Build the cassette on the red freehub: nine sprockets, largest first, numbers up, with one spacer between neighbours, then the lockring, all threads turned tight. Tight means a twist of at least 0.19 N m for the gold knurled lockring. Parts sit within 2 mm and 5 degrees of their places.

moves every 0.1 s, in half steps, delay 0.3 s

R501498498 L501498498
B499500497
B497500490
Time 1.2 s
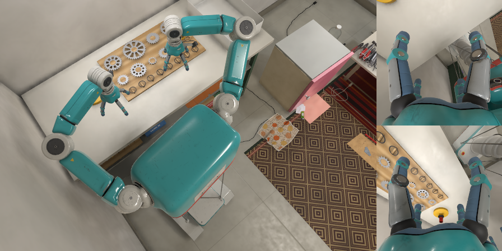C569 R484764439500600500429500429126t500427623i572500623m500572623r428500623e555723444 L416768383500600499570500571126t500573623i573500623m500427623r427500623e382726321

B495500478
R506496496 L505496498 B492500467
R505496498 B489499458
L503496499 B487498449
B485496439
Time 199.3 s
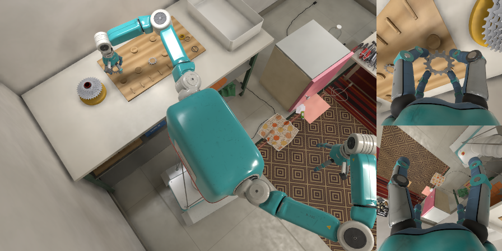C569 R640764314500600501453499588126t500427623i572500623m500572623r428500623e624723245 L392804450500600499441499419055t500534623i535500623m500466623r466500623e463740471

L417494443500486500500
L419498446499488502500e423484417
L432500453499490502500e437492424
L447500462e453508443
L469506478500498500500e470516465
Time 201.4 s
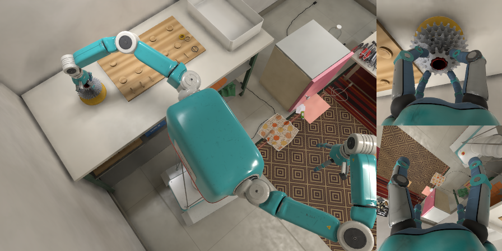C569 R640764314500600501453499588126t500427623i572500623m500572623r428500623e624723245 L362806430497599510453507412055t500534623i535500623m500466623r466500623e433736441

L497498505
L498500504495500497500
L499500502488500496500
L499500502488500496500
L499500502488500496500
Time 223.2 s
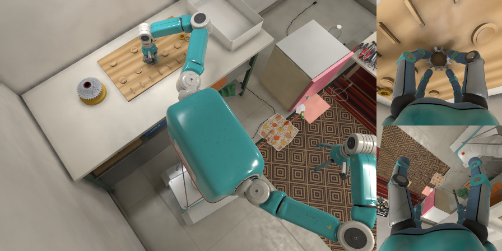C569 R640764314500600501453499588126t500427623i572500623m500572623r428500623e624723245 L442819481500600500440500420045t500530622i529500622m500472623r473500623e511750479

L467494477t500499500i498500500m500502500r501500500
Lt500500501i502500501m500497501r497500501
L502498501
hold
Lt500502500i503500500m500497500r497500500
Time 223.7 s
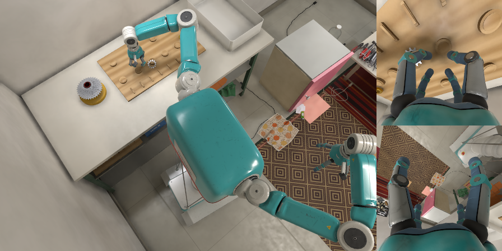C569 R640763314500600501453499588126t500427623i572500623m500572623r428500623e624723245 L427814472500600500439500420041t500529622i527500622m500474622r474500623e498750481

L510498503t500510500i510500500m500490500r490500500
L526498506t500509500
L539498511
L547498512
L551502514
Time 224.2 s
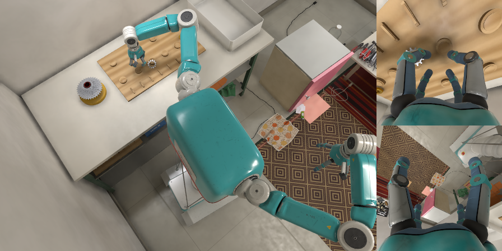C569 R640764314500600501453499588126t500427623i572500623m500572623r428500623e624723245 L428814472500600500439500420054t500534623i533500623m500467623r467500623e501750481

L551506514
L539510511
L521512506
L506510501
L500506500
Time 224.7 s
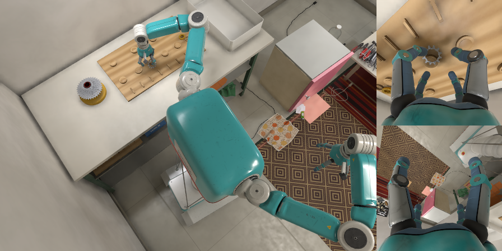C569 R640764314500600501453499588126t500427623i572500623m500572623r428500623e624723245 L442816476499600500439500420063t500538623i538500623m500462623r462500623e514750479

hold
hold
L500498500
hold
hold
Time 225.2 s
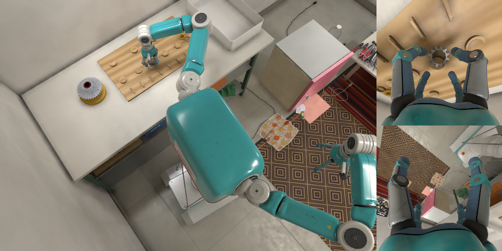C569 R640764314500600501453499588126t500427623i572500623m500572623r428500623e624723245 L444818476500600500439500420063t500538623i538500623m500462623r462500623e515751479

L498498499
Lt500503501i505500501m500497501r495500501
Lt500513503i521500502m500488503r480500502
Lt500525502i536500499m500476502r461500497
Lt500529499i546500489m500471499r453500488
Lt500519498i538500484m500477497r466500488
Lt500512497i523500487r477500487
Lt500506498i511500492r488500491
Lt500503499i505500496
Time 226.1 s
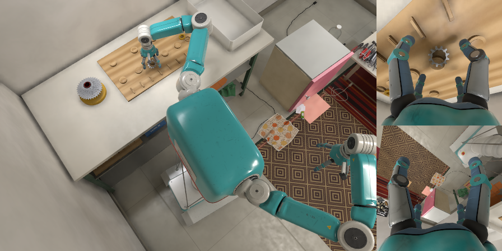C569 R640764314500600501453499588126t500427623i572500623m500572623r428500623e624723245 L443818476500600500439500420116t500565625i579500620m500436625r420500620e515751479

Lt500499500i502500498m500502500
L499500502503494499500t500487500m500510500
L500502504506488496500m500512500
L500502504511482496500t500489500m500511500
L500502504513478496500t500493500m500511500
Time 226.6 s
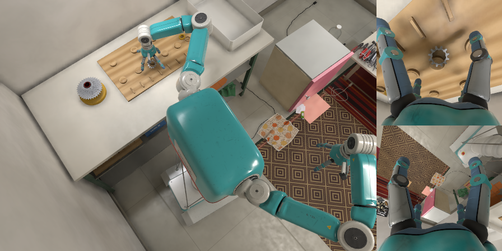C569 R640764314500600501453499588126t500427623i572500623m500572623r428500623e624723245 L443818476500600500440500420126t500572623i595500610m500430623r406500611e515751479

L500504504514476494500t500494500m500511500
L500504504514474494500t500495500m500511500
L500504504514474494500t500495500m500511500
L500504504515474492500t500493500m500511496
L500502504514476494500t500492500m500512493
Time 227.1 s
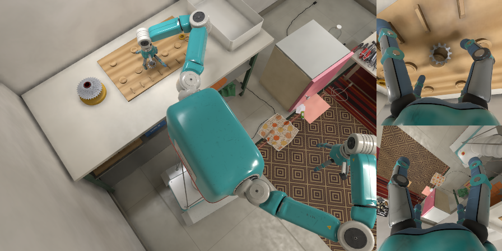C569 R640764314500600501453499588126t500427623i572500623m500572623r428500623e624723245 L444819478503599513459513410092t500555623i594500611m500449623r406500611e512748479

L499502506514476494500t500492499m500512489
L500504504513478496500t500492498m500512491
L500504504511482496500t500492495m500511494
L500502504506490496500t500490493m500511498
Lt500488490m500512499
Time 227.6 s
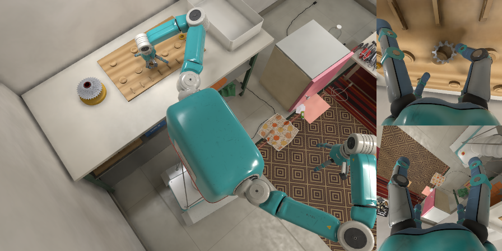C569 R640764314500600501453499588126t500427623i572500623m500572623r428500623e624723245 L444821480504596526480527406065t500545623i594500611m500466615r406500611e509745479

Lt500489493m500505500
Lt500492496m500505500
Lt500494498m500504500
Lt500495499
Lt500495500
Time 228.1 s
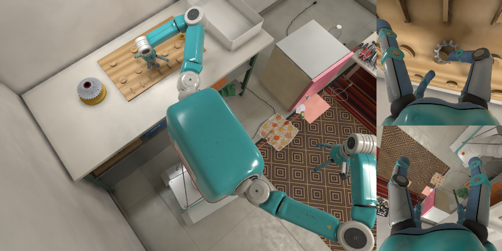C569 R640764314500600501453499588126t500427623i572500623m500572623r428500623e624723245 L444821481504595530486531406034t500527612i594500611m500480611r406500611e508744479

Lt500494500
Lt500495500
Lt500498500
Lt500499499i501500499m500504498r498500498
Lt500498500i502500498m500499500r497500498
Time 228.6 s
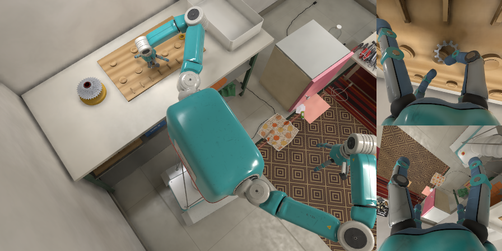C569 R640764314500600501453499588126t500427623i572500623m500572623r428500623e624723245 L444821481504595530486531406023t500520611i594500610m500484611r406500611e508744479

Li503500497m500499500r498500498
Lr497500497
L500502500
L498510504i502500498r499500499
L499516506
L500516504
